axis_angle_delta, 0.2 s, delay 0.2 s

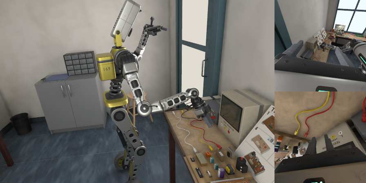R 441 -503 88, 37 -38 -85, 72 69 0, 28. L 390 101 588, 10 -99 -12, -98 -8 -16, 110. Base. Camera -144 -1227 666, 21 90 -37, 96 -26 -9

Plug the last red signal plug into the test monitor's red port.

right position: -1.7 -6.0 -0.5; rotation: -0.02 0.01 -1.00 16.8
left position: 0.0 0.0 0.0
base: 0.0 0.0 0.0
